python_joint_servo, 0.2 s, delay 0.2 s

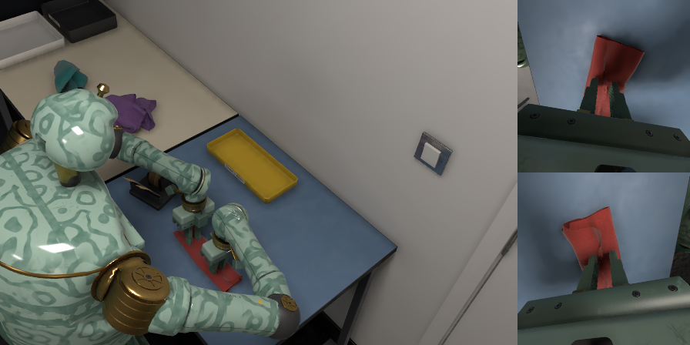R joints 67 30 -84 110 101 -103 21, 374 -78 33, -13 9 -99, -99 -1 13, 19. L joints 59 23 -74 106 100 -113 25, 376 41 34, -14 -12 -98, 99 1 -14, 20. Torso joints 288. Base. Camera -96 -734 1282, 46 51 -73, 78 -63 5
right.servo_j([1.173, 0.526, -1.474, 1.920, 1.764, -1.804, 0.361])
right.gripper.move(0.019)
left.servo_j([1.025, 0.405, -1.296, 1.854, 1.752, -1.974, 0.429])
left.gripper.move(0.020)
torso.move(0.288)
base.move(0.000, 0.000, 0.000)

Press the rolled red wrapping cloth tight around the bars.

right.servo_j([1.173, 0.526, -1.481, 1.926, 1.774, -1.808, 0.372])
right.gripper.move(0.028)
left.servo_j([1.021, 0.409, -1.303, 1.868, 1.748, -1.973, 0.440])
left.gripper.move(0.028)
